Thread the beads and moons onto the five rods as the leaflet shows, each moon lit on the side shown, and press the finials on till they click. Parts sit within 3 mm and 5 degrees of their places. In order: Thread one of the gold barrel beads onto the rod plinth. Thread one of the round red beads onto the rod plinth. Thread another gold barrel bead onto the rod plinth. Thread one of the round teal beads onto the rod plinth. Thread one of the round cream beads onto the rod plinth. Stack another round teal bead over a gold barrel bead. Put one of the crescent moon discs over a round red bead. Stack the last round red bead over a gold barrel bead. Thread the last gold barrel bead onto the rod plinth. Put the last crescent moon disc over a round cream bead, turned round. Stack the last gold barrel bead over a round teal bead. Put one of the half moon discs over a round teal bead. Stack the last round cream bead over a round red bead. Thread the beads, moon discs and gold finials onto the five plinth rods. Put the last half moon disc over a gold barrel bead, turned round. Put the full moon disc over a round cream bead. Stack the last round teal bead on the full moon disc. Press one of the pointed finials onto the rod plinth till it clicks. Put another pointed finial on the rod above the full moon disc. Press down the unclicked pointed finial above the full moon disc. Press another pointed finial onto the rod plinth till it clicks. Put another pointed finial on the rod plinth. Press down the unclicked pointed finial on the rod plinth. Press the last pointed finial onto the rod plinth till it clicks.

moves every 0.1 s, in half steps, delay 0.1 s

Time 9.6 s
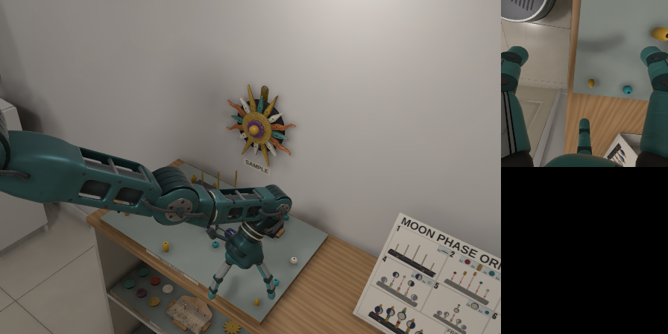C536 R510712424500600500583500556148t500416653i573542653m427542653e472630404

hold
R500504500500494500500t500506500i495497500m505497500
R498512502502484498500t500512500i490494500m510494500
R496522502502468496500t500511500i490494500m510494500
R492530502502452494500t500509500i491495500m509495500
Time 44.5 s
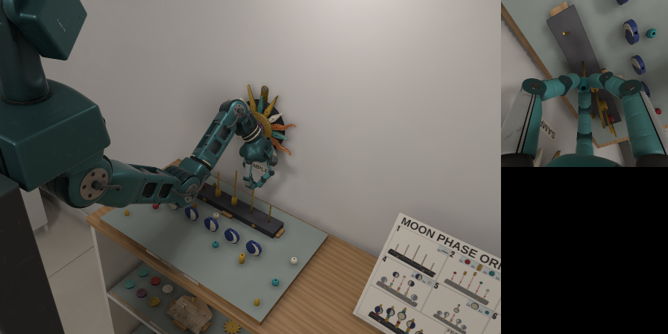C536 R517697504503599489400503498014t500484652i512507652m487508651e466670461

R500512500i488490492m512491493
R500510500i487490492m512491493
Ri487490492m511491493
Ri488490492m511490493
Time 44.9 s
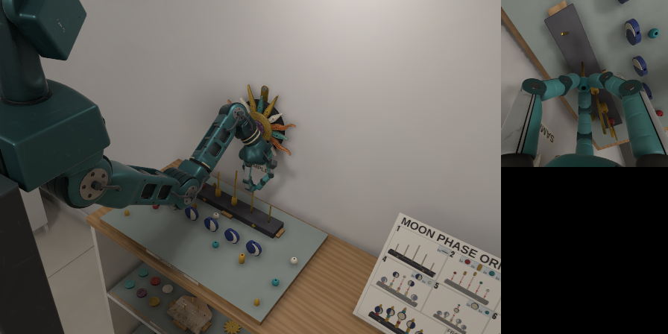C536 R517699504503599489400502498014t500484652i512507652m487508651e465671460

Ri488490492m511490493
Ri488490492m511490493
R500510500i488490492m511490493
R500532500i488489493m511490493
R500556500i488489493m511490493
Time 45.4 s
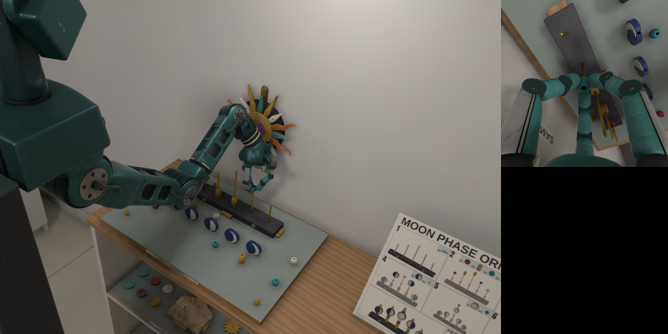C536 R517702504503599489400502498014t500484652i512507652m487508651e465672460

R502574500i488489493m511490493
R500582500i488489492m511490493
R500578500i488489492m511490493
R500562500t500508496i493493495m507494496
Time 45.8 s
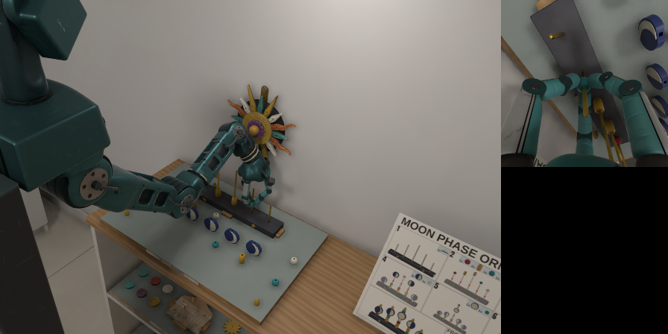C536 R517716504502599489400502498014t500484652i512507652m487508651e463675457

R500536500t500501499i499499499m501499499
R500514500t500499500i501500500m499500500
R500504500t500499500i501501500m499501500
Rt500498500i501501500m498501500
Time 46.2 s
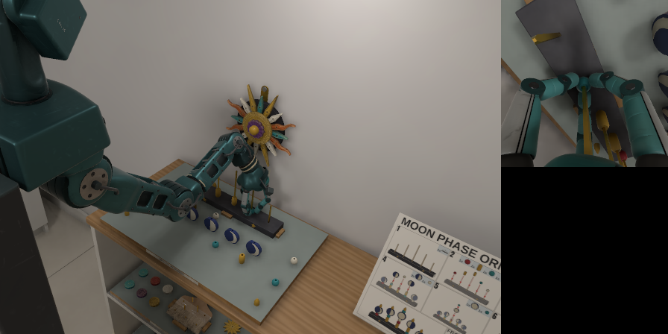C536 R517723504503599489400503498018t500482652i514508652m485509651e462677456

Rt500498500i502501500m498501500
Rt500495500i506504500m496503500
Rt500496500
Rm497502501
R500492498
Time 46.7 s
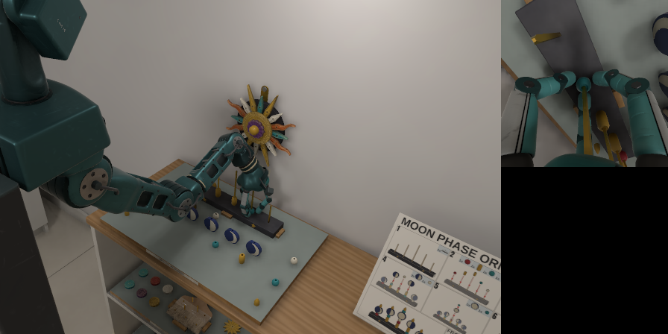C536 R517723504503599489400503498028t500477652i519511652m481511651e462677456

R498474498
R497460490500500502500
R490452469502502506500
R489456447503504510500
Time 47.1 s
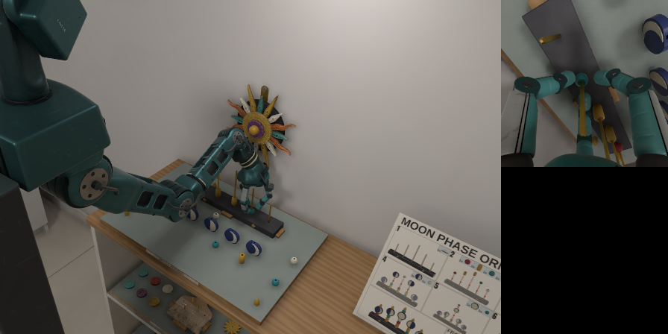C536 R516717503502599489400502498030t500477652i520512652m480511652e463677456

R498468430503504510500
R512484419503504510500
R532496416504504506500
R550504419504502502500
